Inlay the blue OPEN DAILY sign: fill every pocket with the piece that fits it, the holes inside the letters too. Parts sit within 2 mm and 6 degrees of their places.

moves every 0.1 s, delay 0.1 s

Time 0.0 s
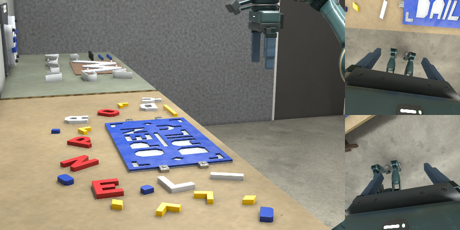C515 R570562643500600500489500599110e629516689 L552556546500600500490500599110e609514499

hold
B500499500
B502498500
B504495501
B506492502
B507490502
B509488502
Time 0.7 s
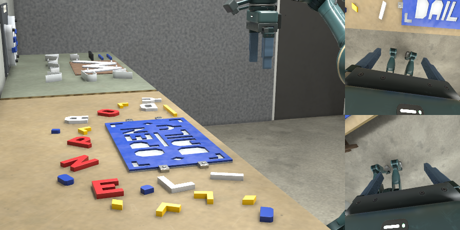C515 R568562645500600500488500599110e627516690 L550556547500600500490500599110e608514500

B510485503
B512482503
B514480503
B515479504
B517477504
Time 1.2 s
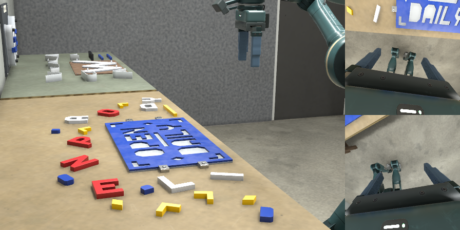C515 R561561652500600500487500599110e619516698 L544556554500600500489500599110e602514508

B518475505
B519473505
B521471505
B522469505
B523468506
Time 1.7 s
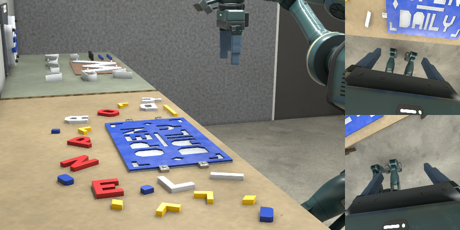C515 R548561663500600500485500599110e605516710 L532556565500600500487500599110e591514520

B524467506
B525465506
B525464507
B526463507
B527463507
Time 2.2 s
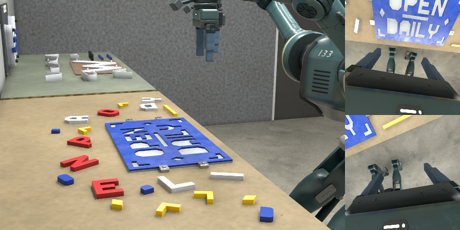C515 R530562678500600500483500599110e586516726 L517556579500600500484500599110e577514535

B528462507
B527461507
B527461507
B528461507
B528461507
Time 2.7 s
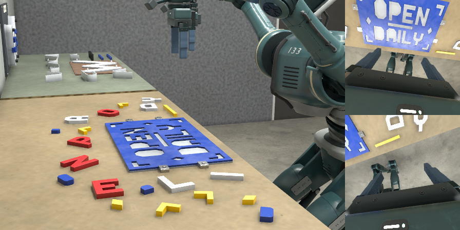C515 R510562693500600500480500598110e565516743 L500556594500600500482500598110e561514552

B528461507
B528462507
B527462507
B527463507
B526463507
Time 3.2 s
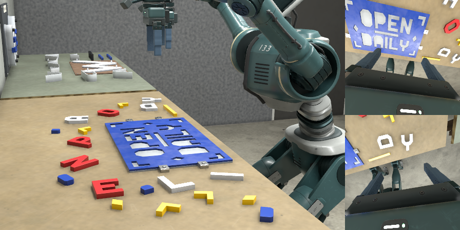C515 R489562709500600500478500597110e542516760 L481556609501600500479500598110e544514569

B525464506
B525465506
B524467506
B523468506
B522470506
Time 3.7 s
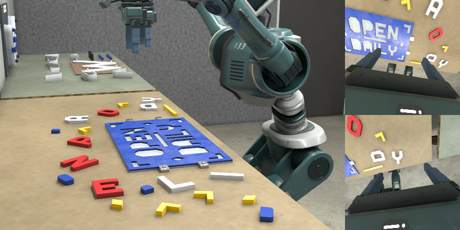C515 R469562722500600500475500597110e522516775 L464556623501600500476500597110e528514584

B521471505
B519473505
B518475505
B516477504
B515478503
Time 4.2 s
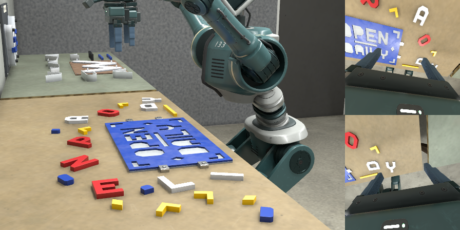C515 R453562732500600500473500596110e505516786 L451556633500600500474500597110e515514595

B514481503
B512483503
B510485503
B509488503
B507490502
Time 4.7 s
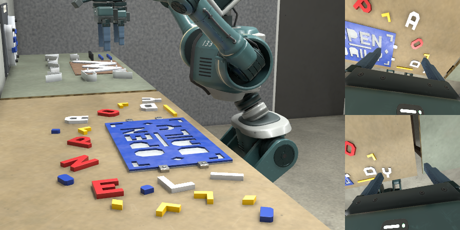C515 R443562739500600500472500596110e494516794 L442556640501600500473500596110e506514603

B505493501
B503495501
hold
hold
hold
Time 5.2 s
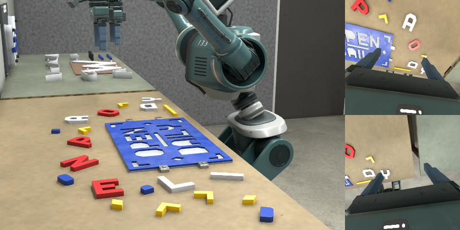C515 R439562741500600500472500596110e490516796 L438556642501600500473501596110e503514605

R501500505500502500500 L503504506500500500460
R501500510500503500500 L506509513500501500500
R502500516500505500500 L510514520500502500500
R503500521500508500500 L513519526500502500500
R504501526500509500500 L515523533500502500500
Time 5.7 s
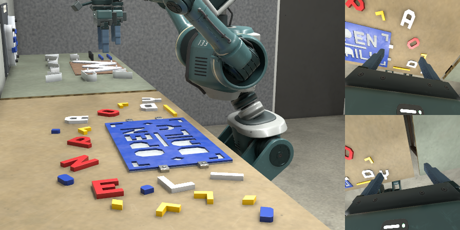C515 R440561745500600500476500597110e492518799 L441560647500600500474500597089e503514605

R504501530500510500500 L517526537500503500500
R503500531500511500500 L518527537500503500500e496498513
R503500531500511500500 L519527538500503500500e495497516
R504500531501510500500 L518527538500503500500e493499517
R504500531501510500500e515507509 L518527538e491501519
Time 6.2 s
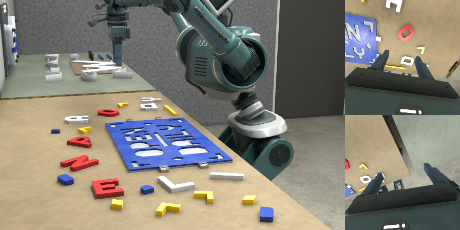C515 R442562761500600500496500600110e498527808 L450574667500600499479501598070e501513611

R504500530500511499500e520499505 L518527537501502500500e491502521
R504500530500511500500e521496503 L518527537501503500500e491503524
R504500529501510500500e520496502 L518527538500503500500
R504500527501508500500e517495500 L518527538500503500500
R503500521500507500500e513496500 L519527537500503500500
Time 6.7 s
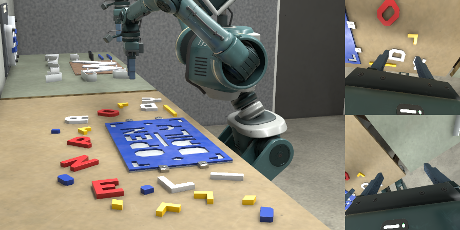C515 R443562778500600500516500599110e507528811 L460589688500600499484501599070e496514625

R502499515500506500500e509496499 L518527537501503500500
R501500510e505498499 L517525536501503500500
R500500505501501500500 L515523532500502500500
L512517525500502500500
L509511518
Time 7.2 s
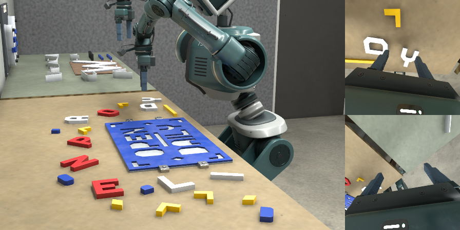C515 R444562786500600500524500597110e512527811 L470603708500600499489501599070e491519642

R500500500 L505508511
L503506507500501500500
hold
hold
hold
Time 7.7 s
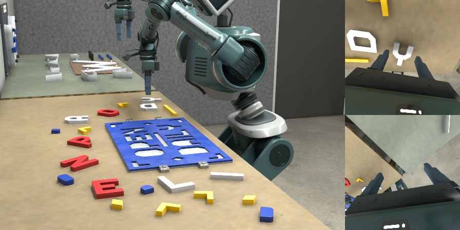C515 R444562786500600500524500597110e512527811 L473608714500600499491501600070e491521648

hold
L500507500501500500500
L501514500
L501516499
L500514499
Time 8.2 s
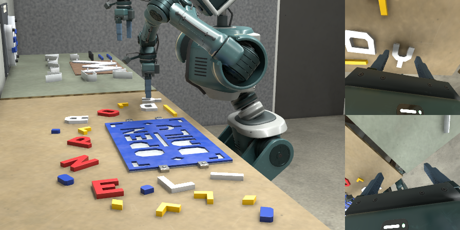C515 R444562786500600500524500597110e512527811 L473611714500600500491500600070e490522648

L500509500
L500504500
L500501500
hold
L500500500501500500483
hold
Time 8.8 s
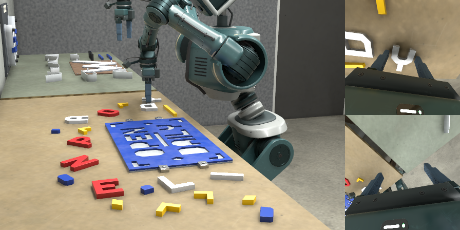C515 R444562786500600500524500597110e512527811 L473615714500600500491500600070e489524649

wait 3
L500501500500500500494
hold
hold
L500495500
L500489499
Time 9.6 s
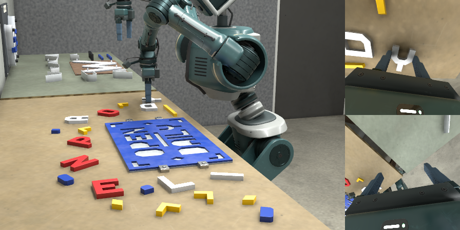C515 R444562786500600500524500597110e512527811 L473615714500600501491499600057e489524649

L501481492
L503477483500499499500
L505479473
L507484464499498500500
L508490455499497500500
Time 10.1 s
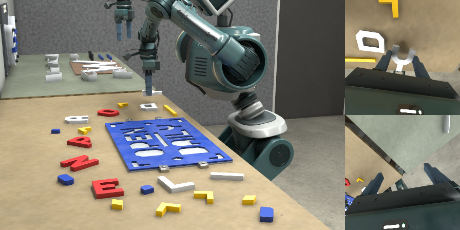C515 R444562786500600500524500597110e512527811 L474605707501600501490499600057e491519640

L508495449500497500500
L509498447500498500500e516491453
L509500448499498500500e519492456
L509500448499497500500e520496455
L508500447499497500500e523500454
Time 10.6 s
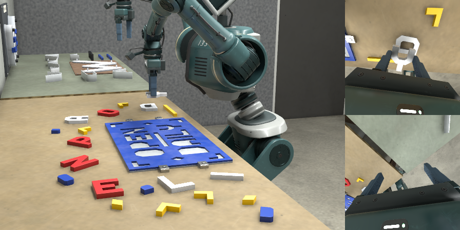C515 R444562786500600500524500597110e512527811 L479602680500600501486499599057e499513615

L508500447500497499500e527503454
L509500447500497499500e530506454
L509500447499497500500e533509455
L509501447499498500500e536513457
L508501447499498500500e540517459
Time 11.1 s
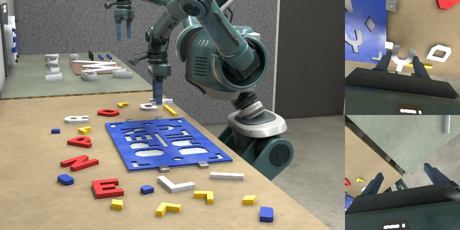C515 R444562786500600500524500597110e512527811 L485602650500600501480499598057e516516589

L508502448499497500500e540527459
L508505451499497500500e536541458
L507507454e533549462
L505509462499498500500e527542474
L503510473e519528485
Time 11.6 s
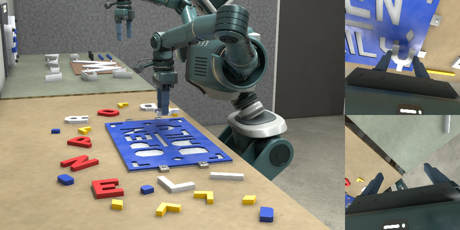C515 R444562786500600500524500597110e512527811 L490604623500600501476499597057e537534566

L502509483499499499500e511517492
L501507490e505511496
L500504495
hold
hold
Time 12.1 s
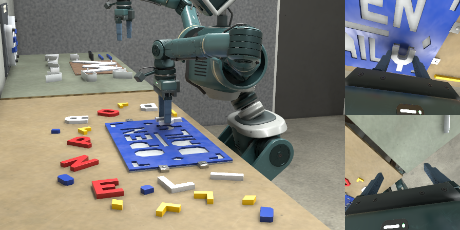C515 R444562786500600500524500597110e512527811 L491609614501600501474500597057e544544561

L501504501
L501508501
L501508501
L500506500500499500500
L500505500
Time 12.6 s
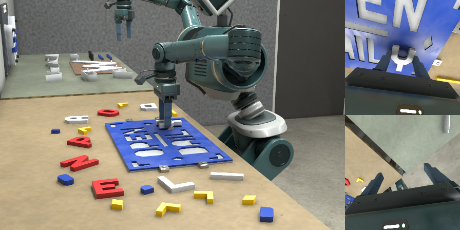C515 R444562786500600500524500597110e512527811 L491611615501600501474500597057e543545561

L500505500
L500504500
L500503500
L500502500
hold
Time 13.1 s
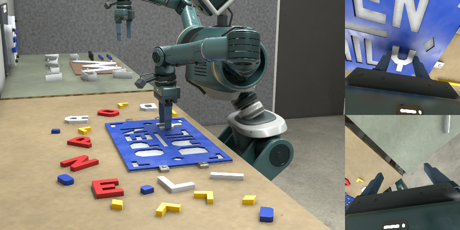C515 R444562786500600500524500597110e512527811 L491614615501600501474500596057e543546561

hold
L500500500
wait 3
L500500500500500500510
L500500500500500500507
hold
hold
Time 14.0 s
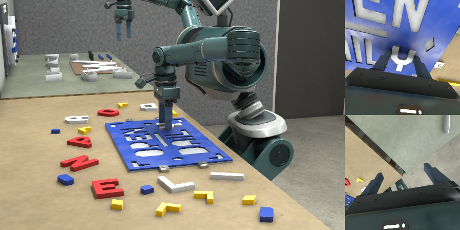C515 R444562786500600500524500597110e512527811 L491614615501600501474500596064e543546561

L500498500
L500493500
L497488500
L490484499500499500500
L480484498500497500488
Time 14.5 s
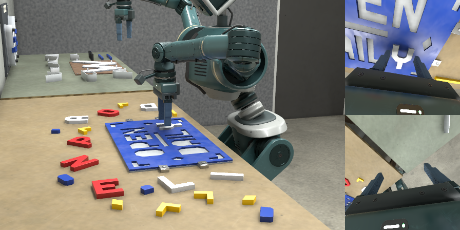C515 R444562786500600500524500597110e512527811 L490610615500600501473500596064e543545561

L470487497500495500500
L461491495500493500500e474486511
L454494494500492500500e470486513
L450497494500491500500e466490515
L448499494500491500500e464494517
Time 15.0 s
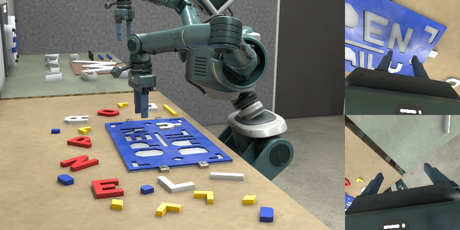C515 R444562786500600500524500597110e512527811 L470604612501600500462500592052e531538566

L448500494500491501500e464497519
L448501494500491501500e465500520
L449503494500492500500e465503521
L452506494499492500500
L459508495499493501500
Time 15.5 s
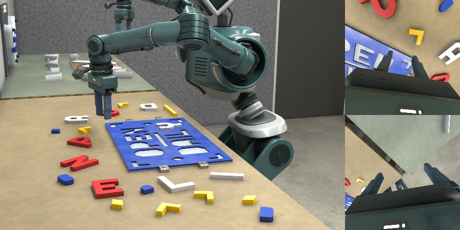C515 R444562786500600500524500597110e512527811 L442605608502600501447500585052e511537576

L468510496500495501500
L477511497500496501500
L486510498499497501500
L493507499
L497504499
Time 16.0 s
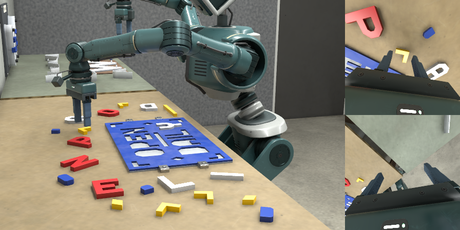C515 R444562786500600500524500597110e512527811 L428610607501600500440501580052e499542584

hold
hold
hold
L501504500
L502508500
L502509499
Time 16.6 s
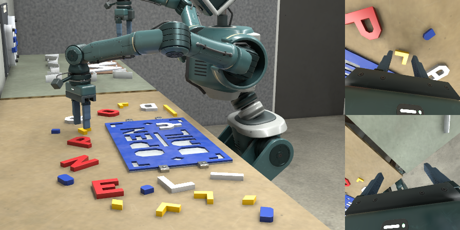C515 R444562786500600500524500597110e512527811 L428612607501600499440501580052e498543584

L501508499
L500506500
hold
L500501500
L500500500500500500483
hold
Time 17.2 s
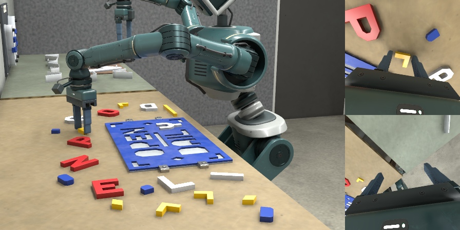C515 R444562786500600500524500597110e512527811 L428615606500600499440501580052e498544584

L500500500
hold
hold
hold
L500500500500500500494
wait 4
L500495500
L502489501500501500500
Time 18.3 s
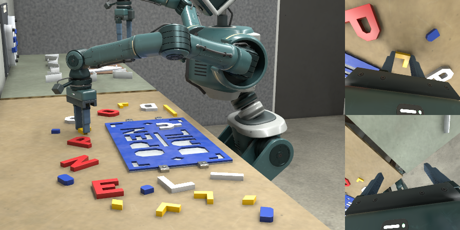C515 R444562786500600500524500597110e512527811 L428615606500600500440501580039e498545584

L509480506500504500500
L518476512500509500500e513483495
L530482519500515500500e518483491
L538493525500519499500e519489488
L536503524500518499500e514496490
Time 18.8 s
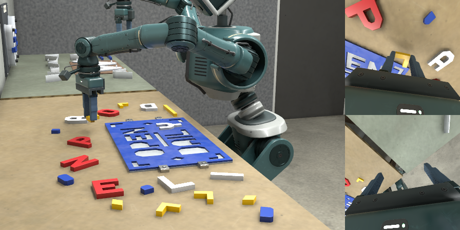C515 R444562786500600500524500597110e512527811 L436606612500600499452501588039e504538581

L528510519500514499500e509500493
L518511512501509500500e505502495
L510509506501505500500
L504505503
L501502501
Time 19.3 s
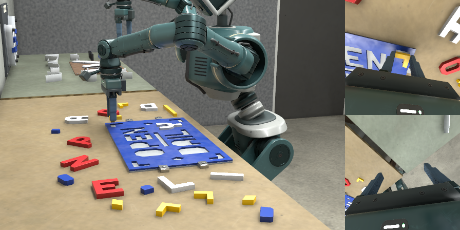C515 R444562786500600500524500597110e512527811 L449610621500600500473500596039e509538577

hold
hold
L500502500
L500504500
L501506500
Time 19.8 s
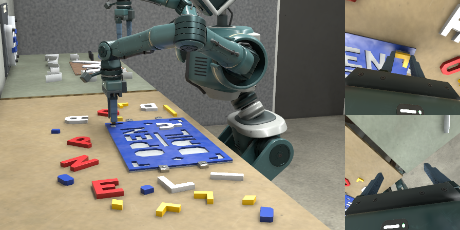C515 R444562786500600500524500597110e512527811 L450611621500600500473500596039e509538577

L501506500
L500505500
L499505500
L499504500499501500500
L500504500
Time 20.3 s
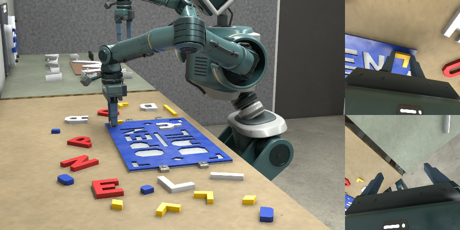C515 R444562786500600500524500597110e512527811 L450614621500600500473500596039e508539577

L500502500500500500500
hold
hold
L500501500500500500510
L500501500500500500507
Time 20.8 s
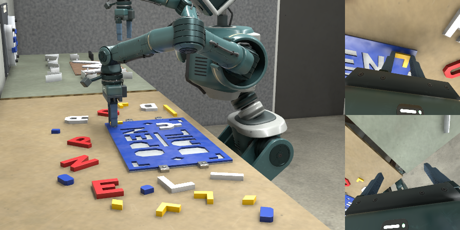C515 R444562786500600500524500597110e512527811 L450614621500600500474501597039e508539577

hold
hold
L500496500
L500491500
L497486502
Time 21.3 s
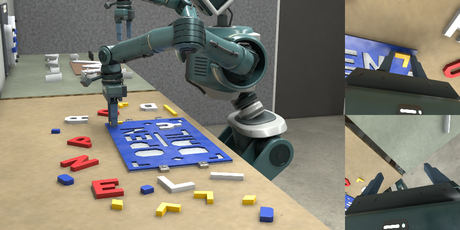C515 R444562786500600500524500597110e512527811 L450613621500600500474501597046e508539577

L491482506500501500500
L483483511500502500524
L474486517500504500500
L467492521500505499500
L462497524500505500500e469502534
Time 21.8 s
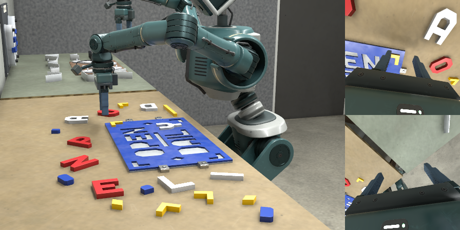C515 R444562786500600500524500597110e512527811 L440605627501600500478500598063e503537583

L461501525500505501500
L462505524500505501500
L467509520500504500500
L475512515500503500500
L483511511500502501500
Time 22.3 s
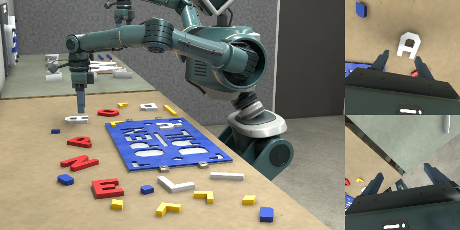C515 R444562786500600500524500597110e512527811 L421607639501600500487501599070e487542602

L490509506500502501500
L495506503
hold
hold
hold
L500505499
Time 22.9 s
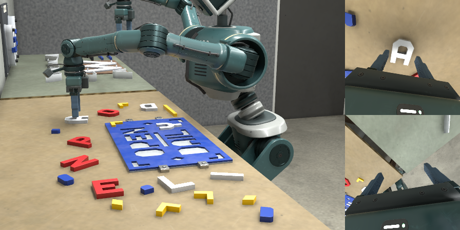C515 R444562786500600500524500597110e512527811 L417611641501600500489500599070e483546607

L500509499
L500510499
L500508499
L500505499
L500502500
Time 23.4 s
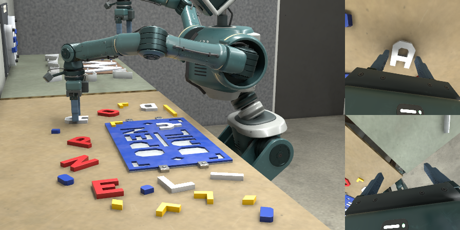C515 R444562786500600500524500597110e512527811 L417615641501600500489500599070e483548607

L500501500
L500501500500500500483
hold
hold
hold
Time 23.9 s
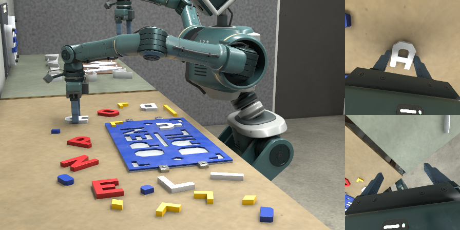C515 R444562786500600500524500597110e512527811 L417615641501600500489500599058e482548607

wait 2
L500495500500500500494
L501488500
L506480496
L513475490500499500500
L522477483e519480476
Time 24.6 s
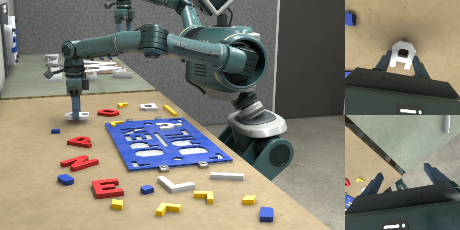C515 R444562786500600500524500597110e512527811 L418611640500600499489501599057e484545605

L530483478501499500500e524481469
L536490473501498500500
L540495470500497499500
L542498469
L542500468500498499500
